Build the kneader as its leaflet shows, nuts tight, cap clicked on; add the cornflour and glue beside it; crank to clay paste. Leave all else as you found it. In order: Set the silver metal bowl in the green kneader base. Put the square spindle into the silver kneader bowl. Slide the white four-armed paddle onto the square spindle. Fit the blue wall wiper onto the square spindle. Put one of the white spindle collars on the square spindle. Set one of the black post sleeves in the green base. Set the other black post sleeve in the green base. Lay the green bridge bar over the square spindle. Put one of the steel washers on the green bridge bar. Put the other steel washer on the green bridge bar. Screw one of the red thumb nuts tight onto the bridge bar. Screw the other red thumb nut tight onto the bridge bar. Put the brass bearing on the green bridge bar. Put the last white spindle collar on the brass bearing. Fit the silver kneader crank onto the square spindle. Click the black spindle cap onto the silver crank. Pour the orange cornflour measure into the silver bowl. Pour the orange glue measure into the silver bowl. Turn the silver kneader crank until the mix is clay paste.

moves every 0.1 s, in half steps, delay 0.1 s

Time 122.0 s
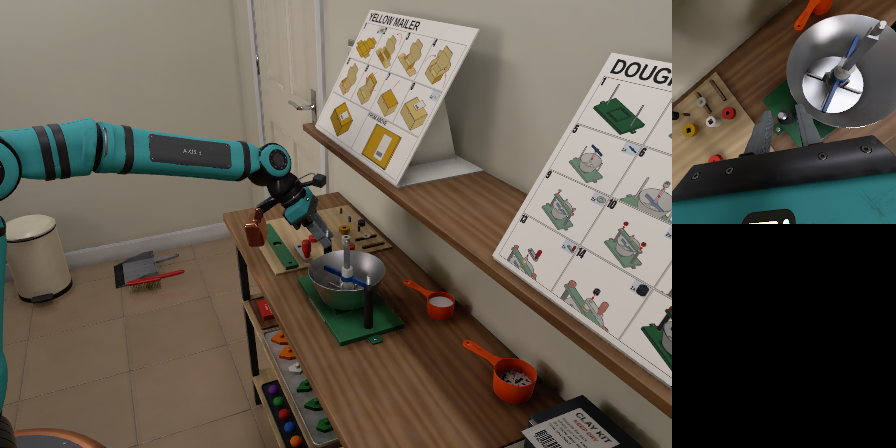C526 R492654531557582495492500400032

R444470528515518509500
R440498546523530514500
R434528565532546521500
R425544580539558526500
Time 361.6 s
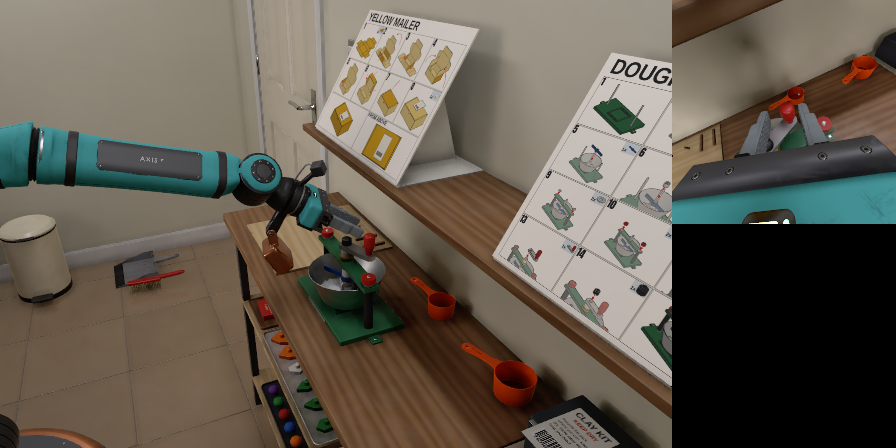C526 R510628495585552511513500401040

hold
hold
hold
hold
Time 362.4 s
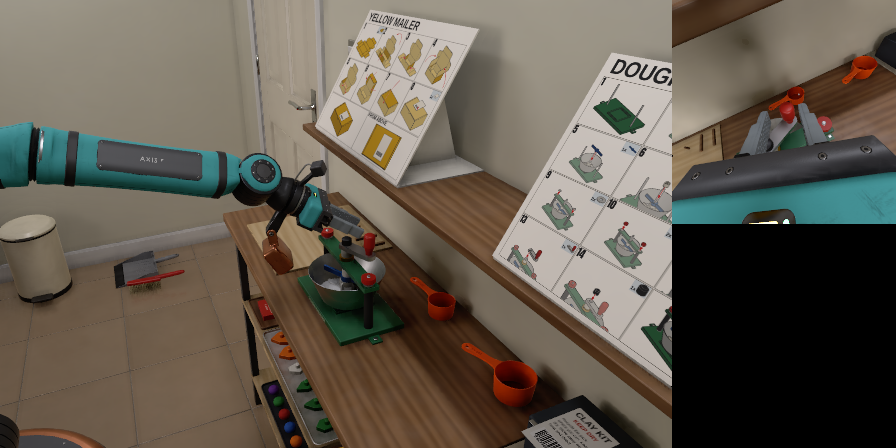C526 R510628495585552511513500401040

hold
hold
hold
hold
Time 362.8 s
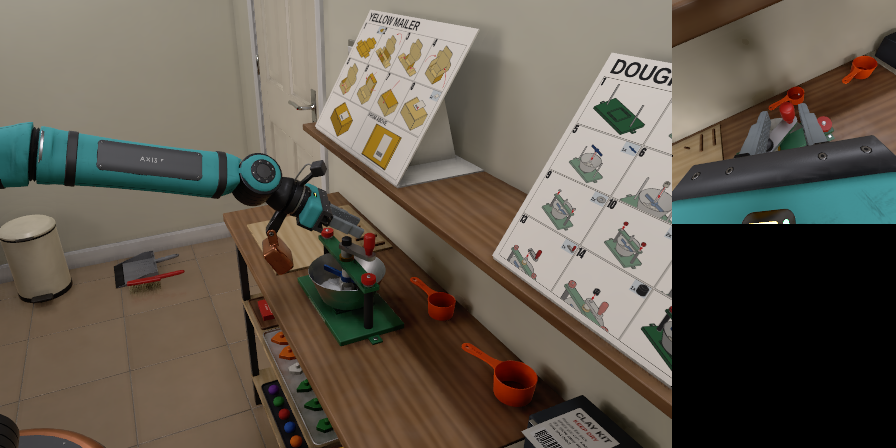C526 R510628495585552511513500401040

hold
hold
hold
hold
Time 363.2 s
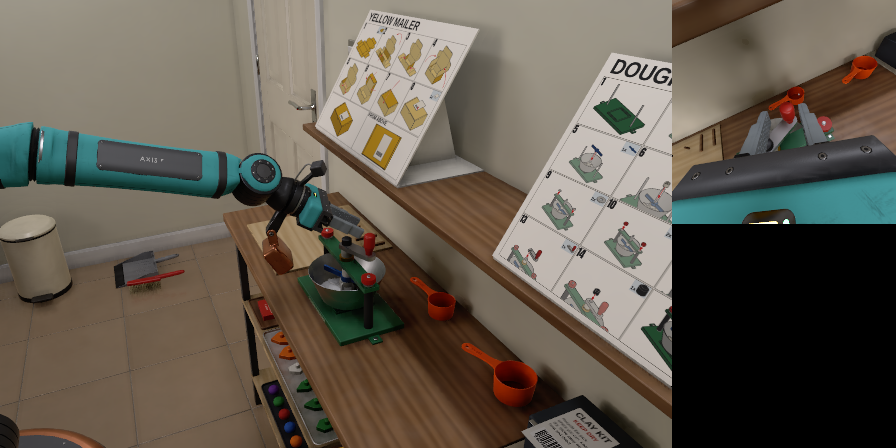C526 R510628495585552511513500401040

hold
hold
hold
hold
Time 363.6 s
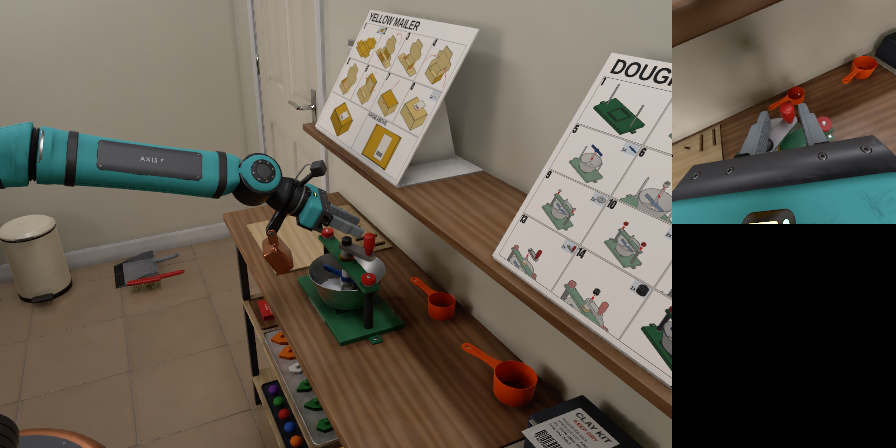C526 R510628495585552511513500401040

hold
hold
hold
hold
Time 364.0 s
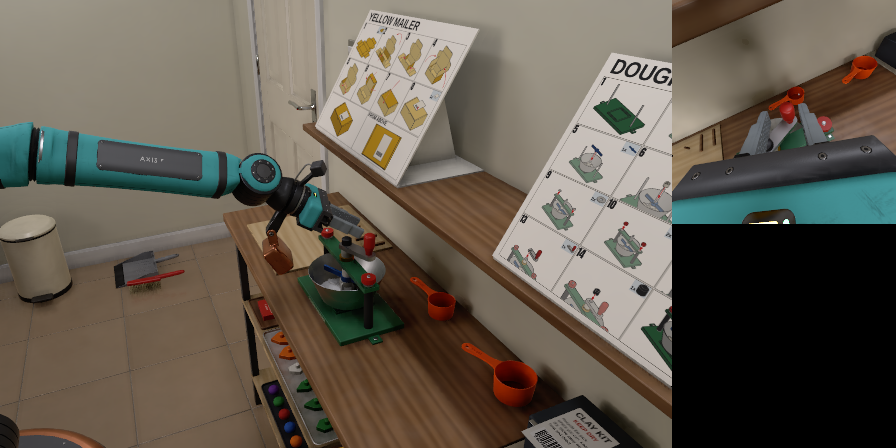C526 R510628495585552511513500401040

hold
hold
hold
hold
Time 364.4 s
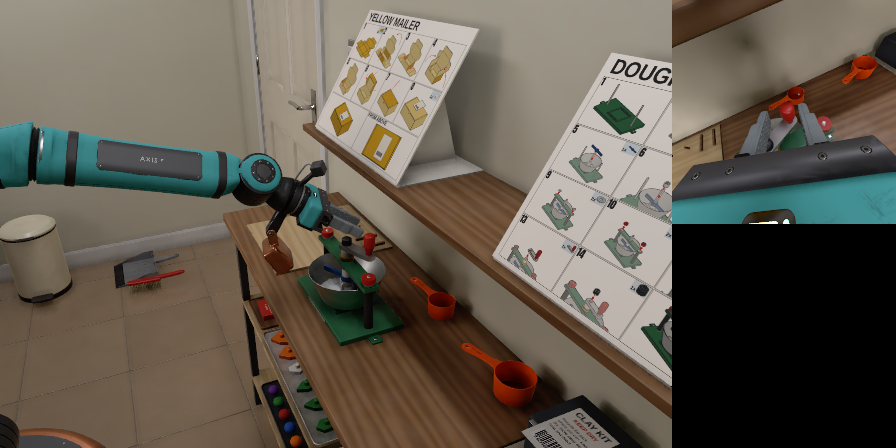C526 R510628495585552511513500401040

hold
hold
hold
hold
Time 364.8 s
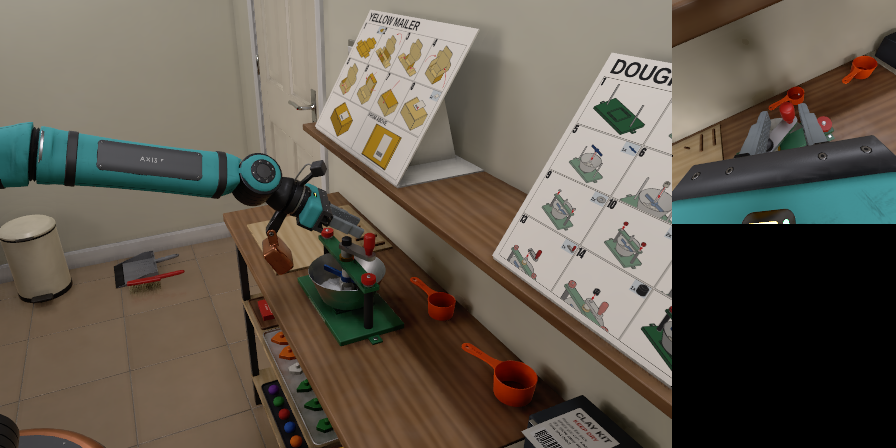C526 R510628495585552511513500401040

hold
hold
hold
hold
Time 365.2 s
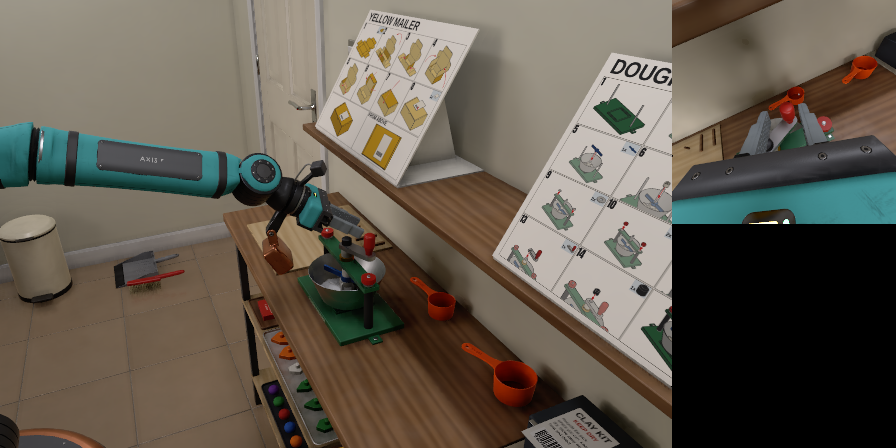C526 R510628495585552511513500401040

hold
hold
R498500500
R506504499
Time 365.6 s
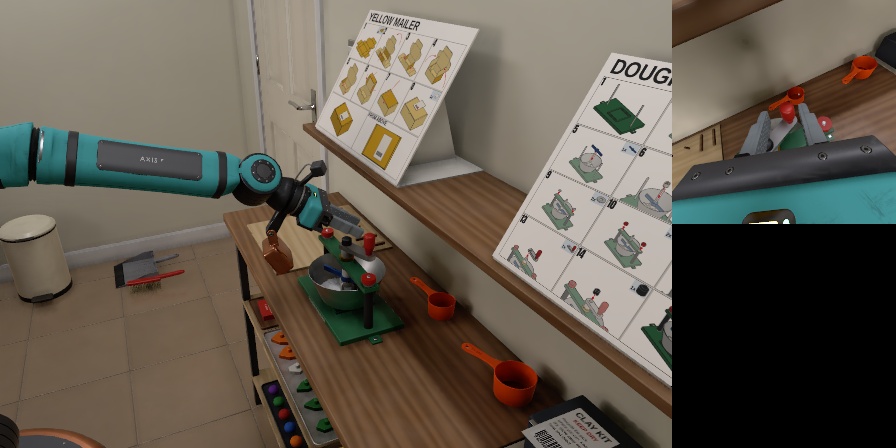C526 R510628495585552511513500401040

R516512500500500500493
R528518501
R536522502
R536522502
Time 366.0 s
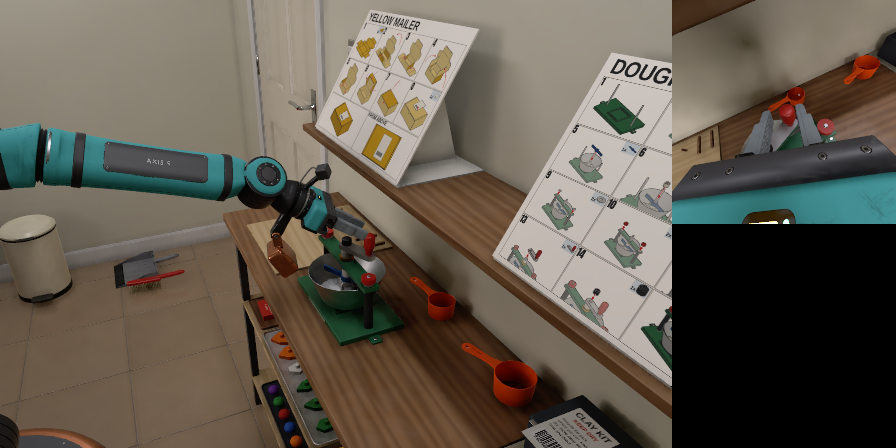C526 R514631496585552511513500401033

R530516503
R518510502
R508504501
hold
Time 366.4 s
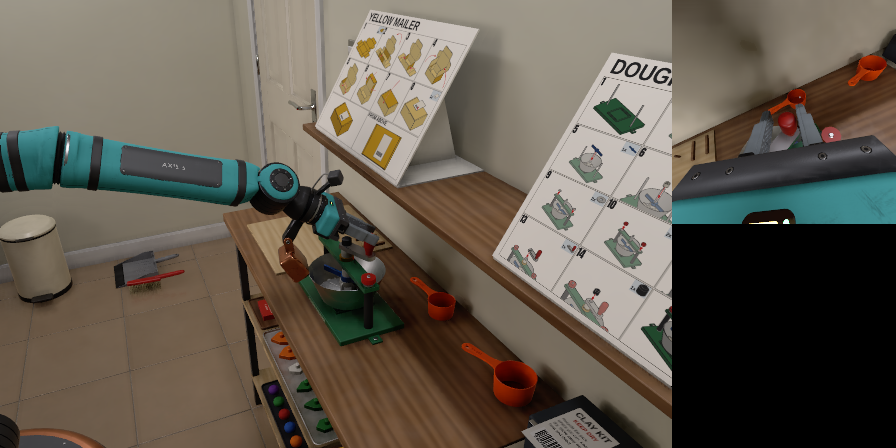C526 R519634496585552511513500401033

R498496498500500500494
hold
R498498498500500500494
R498498498500500500494
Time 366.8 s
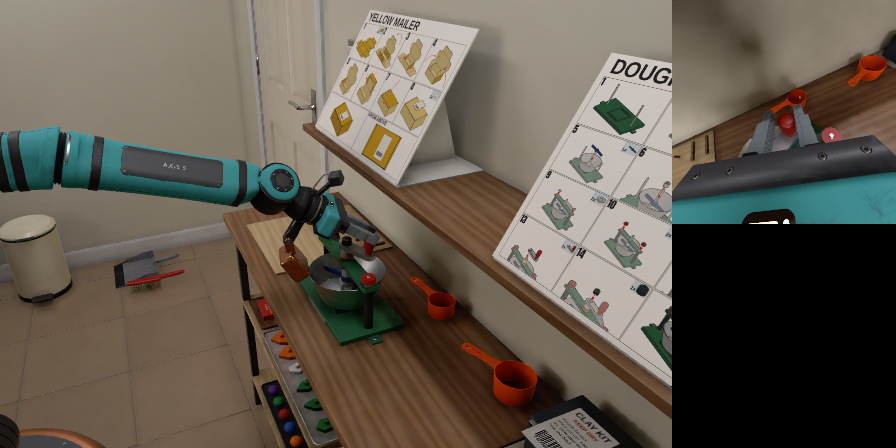C526 R518634496585552511513500401026

hold
R500498500500500500494
hold
R498498500500500500494
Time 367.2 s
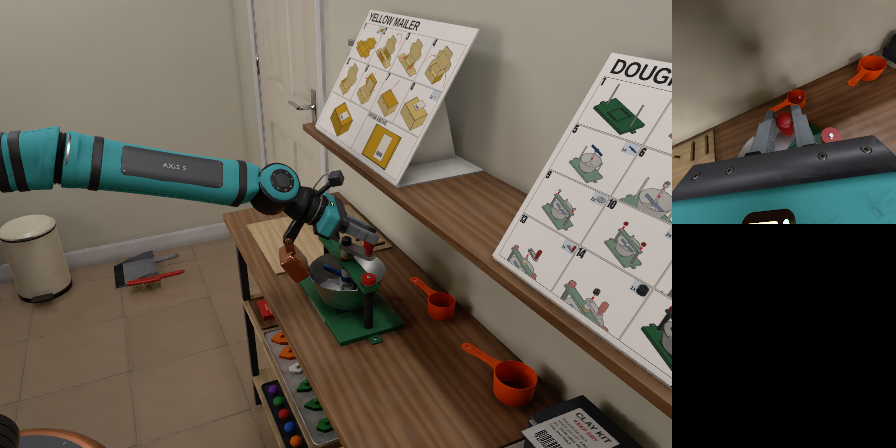C526 R519634496585552511513500401022

hold
hold
hold
hold
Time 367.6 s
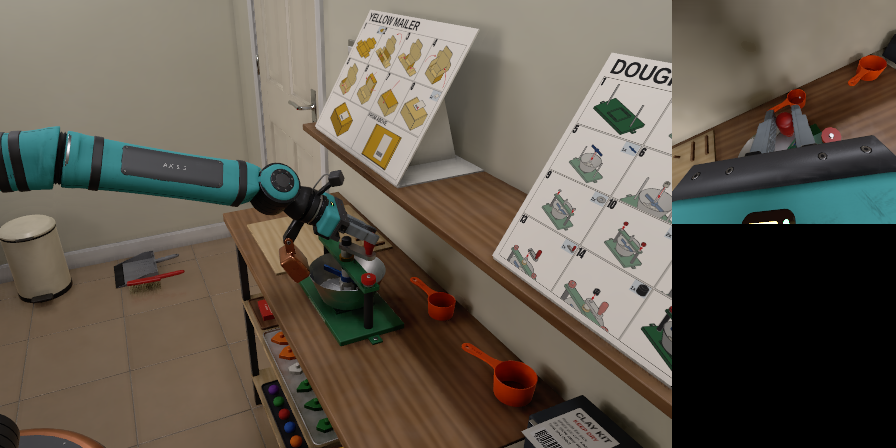C526 R519634496585552511513500401022

hold
hold
R491498493500500498500
R482498484
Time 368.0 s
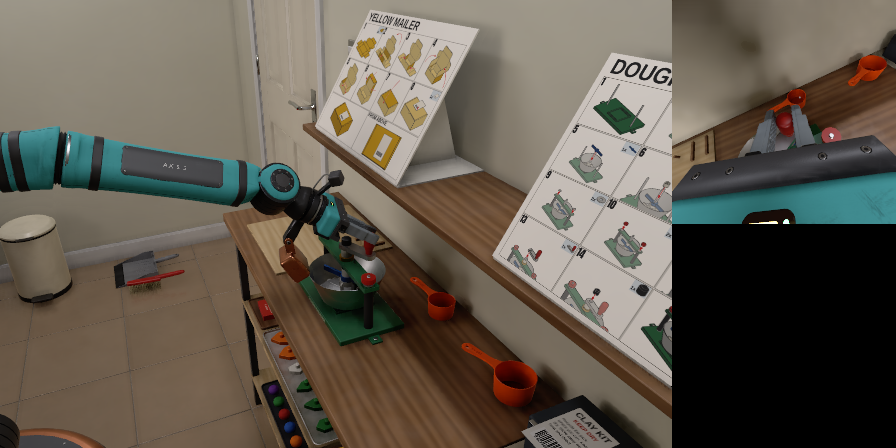C526 R518634496585552511513500401022

R463498473
R443498467500500500500
R411498471
R386498481500500500504
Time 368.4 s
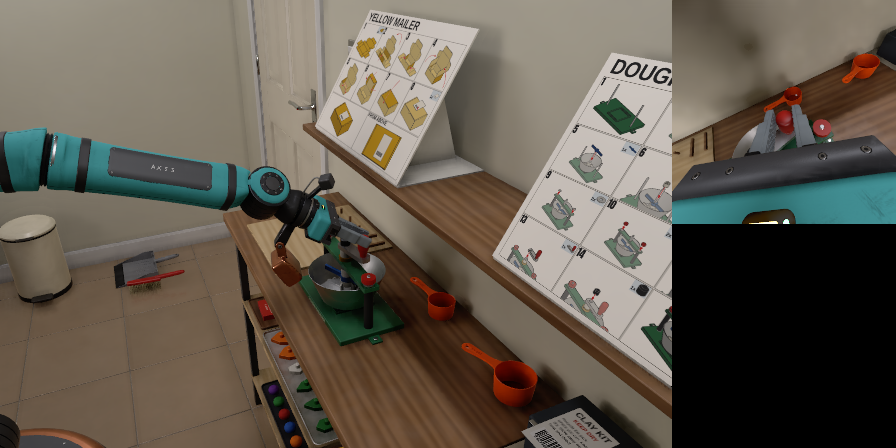C526 R511634492586551511513501401023

R375500512
R380500548
R408500585
R443502614500498502500
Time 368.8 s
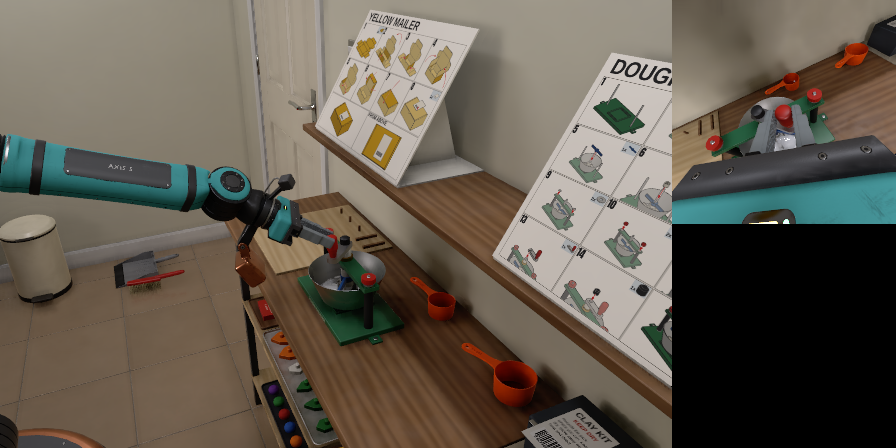C526 R492634496586550510512500401023

R490502628
R535504629
R579504609
R610502580
